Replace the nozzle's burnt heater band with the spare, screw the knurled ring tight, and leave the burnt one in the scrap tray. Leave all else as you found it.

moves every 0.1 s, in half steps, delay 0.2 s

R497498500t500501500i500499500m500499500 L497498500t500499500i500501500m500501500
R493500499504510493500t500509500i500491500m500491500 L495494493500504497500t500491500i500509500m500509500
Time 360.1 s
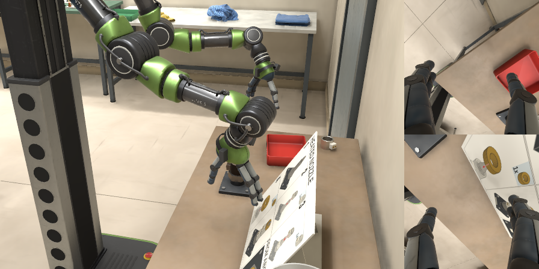C527 R518657484504600500576497435126t500425646i512574647m488574647e455574509 L557657636501600500558499419126t500575645i512426647m488426647e460594647

R488504498508528481500t500512500i500488500m500488500 L488488483499512492500t500488500i500512500m500512500
R476502501514550467500t500511500i500489500m500489500 L478476467500524484500t500489500i500511500m500511500
R465490508519566456500t500510499i500490499m500490499 L467466449500538474500t500489500i500511500m500511500
R453474519522578448500t500511500i500489500m500489500 L457454433501550467500t500489500i500511500m500511500
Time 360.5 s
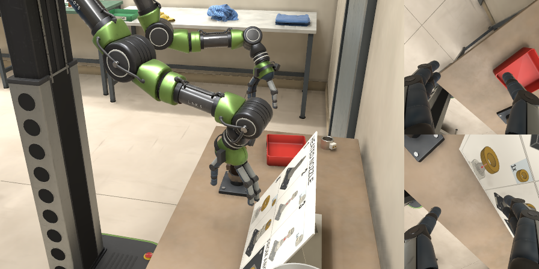C527 R518657483509600502571495430111t500435646i512563647m488563647e453576509 L557656634503600499556498417112t500565646i512436647m488436647e459594647

R446458534524584442500t500511500i500489500m500489500 L450448420501560462500t500489500i500511500m500511500
R447444555523580444500t500511500i500489500m500489500 L447442410500564459500t500489500i500511500m500511500
R452434583521568453500t500508500i500494500m500494500 L447442407499568457500t500496500i500503500m500503500
R464426610516554462500t500501500i500498500m500498500 L447440407499570457500t500485499i500511500m500511500
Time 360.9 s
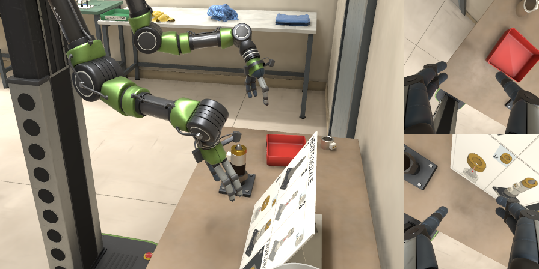C527 R512654486537593503534490407086t500448646i512551647m488551647e430591516 L551649624520598497531491405086t500552646i512449647m488449647e449597645

R474426629513540472500t500506500i500495500m500495500 L447442407499570455500t500498500i500501500m500501500
R481426640509530479500t500518498i500486499m500486499 L447440407499570455500t500485498i500512499m500512499
R484426645507524482500t500505500i500496500m500496500 L447440407499570455500t500504500i500499500m500499500
R482428644507520485500t500495500i500503500m500503500 L447442410499568457500i500498500m500498500
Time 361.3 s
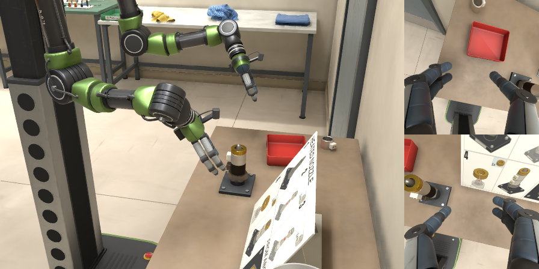C527 R507641505556583496501494400066t500459646i512542647m488542647e403600535 L542638607542589484486489402067t500542646i512457647m488457647e436600645

R483430639507520485500 L451446415499564460500
R485438622507516485500 L459454430498554467500
R488450599506514487500 L469464446499542473500
R491466568 L478478464498528483500
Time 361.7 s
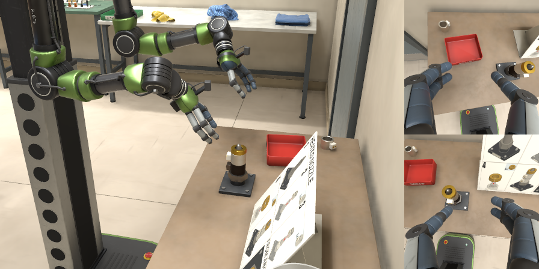C527 R505632524560579492491497400071t500455646i512544647m488544647e392600541 L536631594552580469454495411072t500545646i512456647m488456647e432600645

R495480537 L488488480
hold
R498496506501500498500
hold
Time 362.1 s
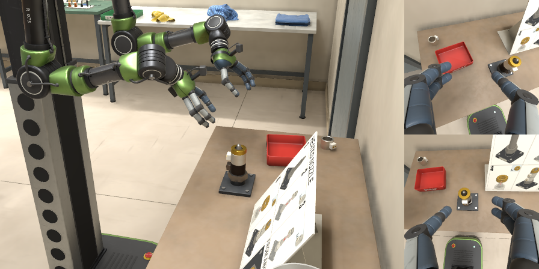C527 R504626535563577490486499401073t500454646i512544647m488544647e384600542 L533627588554574460441500419073t500546646i512456647m488456647e430600645

L497498500
hold
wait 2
R497500500 L496498502
hold
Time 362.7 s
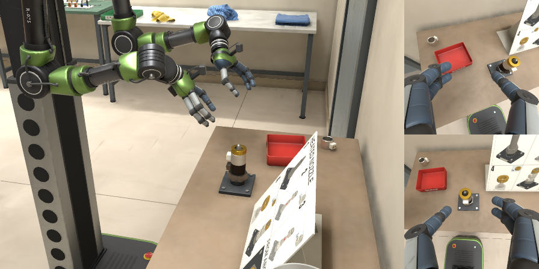C527 R504626535564577491486500401073t500454646i512544647m488544647e383600542 L532627588554574460441500419073t500546646i512456647m488456647e430600645

hold
hold
L497498500
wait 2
B500502497
R497498500 B499507489
B498515478
B498523466
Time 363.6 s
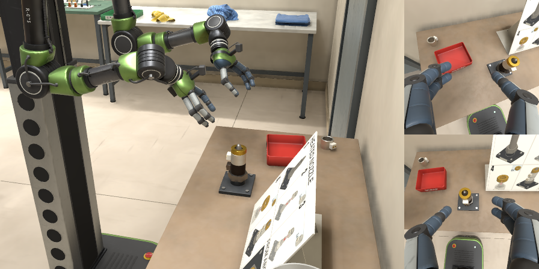C527 R503626535564577491485500401073t500454646i512544647m488544647e383600543 L532626587554574460440500420073t500546646i512456647m488456647e430600645

B498530454
B497536444
B497542435
B497547428
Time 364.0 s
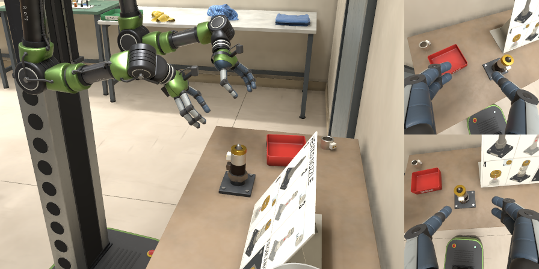C527 R498626533562577484475500403073t500454646i512545647m488545647e379599552 L532626582549574454432500427073t500546646i512456647m488456647e436600649

B498550423
B497552420
B497553419
B497553419
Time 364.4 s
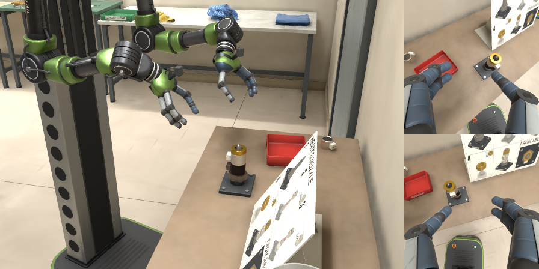C527 R486626532558576471455500411073t500454646i512545647m488545647e375600574 L530626572538574445418500442073t500546646i512456647m488456647e450600658

B498551422
B498548427
B497544433
B497538441
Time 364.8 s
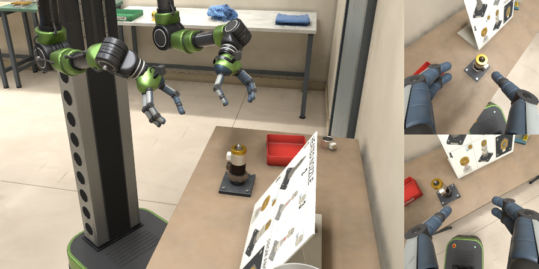C527 R474626533549576459436500423073t500454646i512545647m488545647e375600599 L526626563525574438407500463073t500546646i512456647m488456647e467600664

B498532450
B498525461
B498518473
B499509485
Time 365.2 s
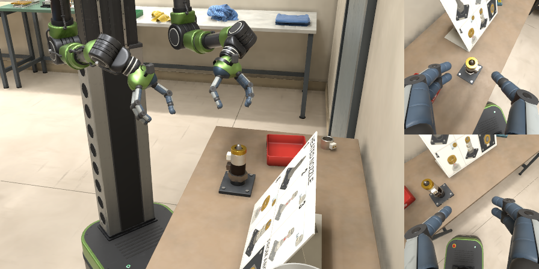C527 R466626535541577451423500436073t500454646i512545647m488545647e380600621 L522627556513574434402499479073t500546646i512456647m488456647e483600666

hold
hold
hold
hold
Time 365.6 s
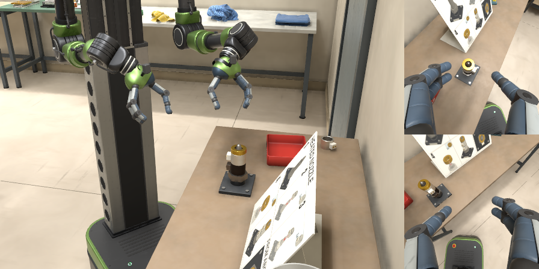C527 R464626536540577450422500438073t500454646i512545647m488545647e381600624 L521627554512574434402499482073t500546646i512456647m488456647e485600665

hold
hold
hold
hold
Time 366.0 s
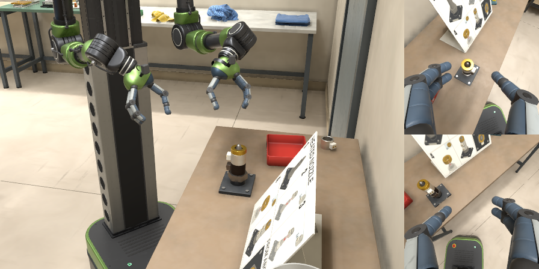C527 R463626535540577450422500438073t500454646i512545647m488545647e381599624 L520626554512574434402500482073t500546646i512456647m488456647e485600666

hold
L502510488516504500500
L508522475534510500500
L513538456555516499500
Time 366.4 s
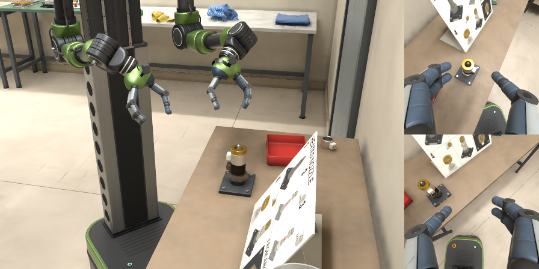C527 R464626536540577450422500438073t500454646i512545647m488545647e381599624 L521627554512574434402500482073t500546646i512456647m488456647e485600666

L517548444569520498500
L520554438578522497500
L520552438581522497500
L516546446573520496500
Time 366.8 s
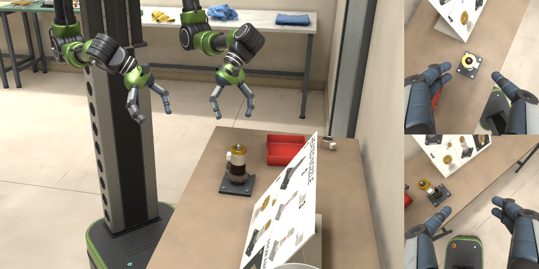C527 R464626536540577450422500438073t500454646i512545647m488545647e381600623 L523634548507590457400504491073t500546646i512456647m488456647e493598651

L511534455562516497500
L506520474541510498500
L502508488
hold
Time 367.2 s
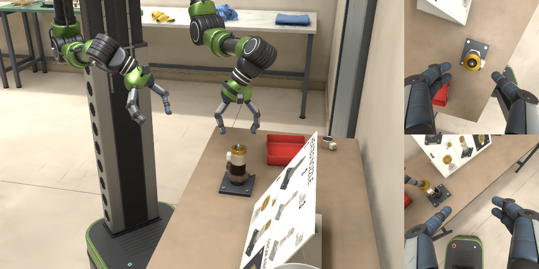C527 R464626535540577450422500438073t500454646i512545647m488545647e381599624 L526642539506600496400507505073t500546646i512455647m488456647e504583620

hold
hold
hold
hold
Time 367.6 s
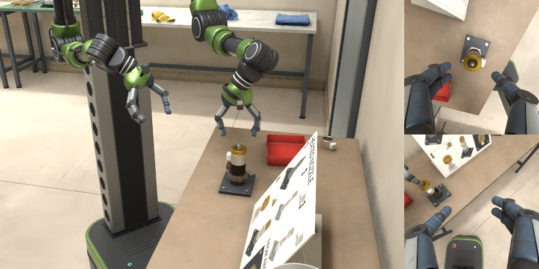C527 R464626536540577450422500438073t500454646i512545647m488545647e381599624 L526642539507600499400507505073t500546646i512455647m488456647e505581618

hold
L499516502t500495500i500505500m500505500
L497534503
L497550503t500495500
